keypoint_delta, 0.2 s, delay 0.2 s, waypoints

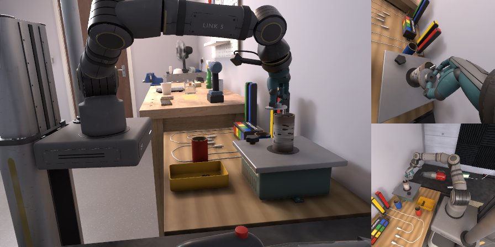R 227 131 654, 0 100 0, 64 0 77, 11, tips 15 22 91, 14 55 92, 5 37 55. Base. Camera 365, -1 24 97, 100 5 0

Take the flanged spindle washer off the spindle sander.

R480563477506500509492500491t500504498i501494497m500500499 B500500500
